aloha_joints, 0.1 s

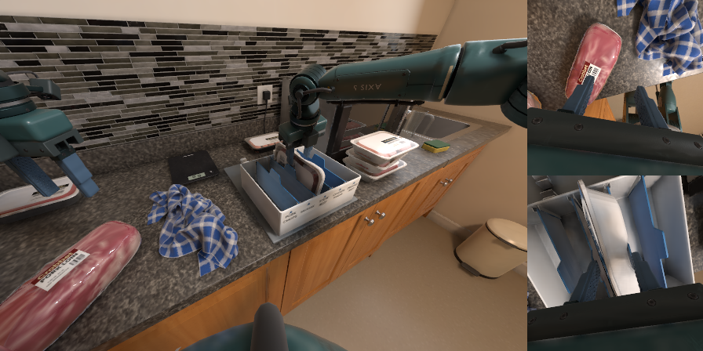R joints 120 18 -116 80 -75 73 30, 568 -90 1061, 29 -5 -95, 42 -89 18, 47. L joints 145 73 -114 118 117 -108 46, 328 328 1136, 1 0 -100, 0 -100 0, 59. Torso joints 382. Base. Head 1 37. Camera 117 2 1324, 80 2 -60, 2 -100 0
[2.532, 1.273, -1.988, 2.059, 2.049, -1.882, 0.803, 0.54, 2.094, 0.311, -2.032, 1.400, -1.307, 1.279, 0.522, 0.43, 0.382, 0.000, 0.000, 0.000, 0.023, 0.638]

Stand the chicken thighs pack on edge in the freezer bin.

[2.532, 1.274, -1.987, 2.059, 2.049, -1.883, 0.803, 0.54, 2.112, 0.316, -2.022, 1.403, -1.296, 1.299, 0.518, 0.43, 0.382, 0.000, 0.000, 0.000, 0.022, 0.636]
